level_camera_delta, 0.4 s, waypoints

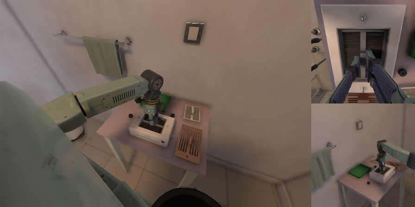R -15 473 373, 0 100 0, 37 0 93, 11. Base. Camera 556, 0 68 73, 100 0 0

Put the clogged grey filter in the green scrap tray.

R501424519500500500496 B500500500
